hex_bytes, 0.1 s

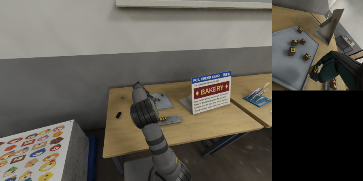R 118 559 505, -1 100 1, 100 1 -2, 10, tips 13 23 104, 13 55 105, 6 37 55. Base. Camera 626, 0 63 78, 100 0 0

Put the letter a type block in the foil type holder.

7A289E7E682D80B9C9FFF800800800800800800800800800800800800
